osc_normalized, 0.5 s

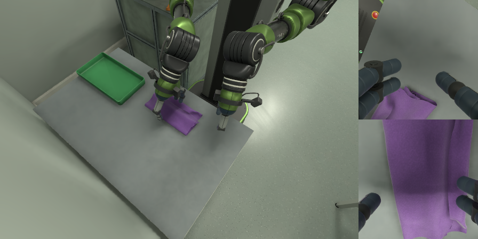R 459 29 50, -1 0 -100, -100 2 1, 84, tips 0 -51 146, 12 50 147, -12 50 147. L 407 207 87, 0 0 -100, 91 42 0, 38, tips 0 28 146, 12 -27 147, -12 -27 146. Base. Camera 730 287 619, -39 -30 -87, -62 78 0

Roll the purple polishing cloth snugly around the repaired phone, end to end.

[0.005, -0.002, -0.144, -0.009, -0.009, -0.013, -0.33, 0.000, 0.000, 0.000, 0.000, 0.000, 0.000, 0.000, 0.000, 0.000, 0.000, 0.000, 0.000, 0.000, 0.000, 0.000, 0.39, 0.000, 0.000, 0.000, 0.000, 0.000, 0.000, 0.000, 0.000, 0.000, 0.000, 0.000, 0.000]
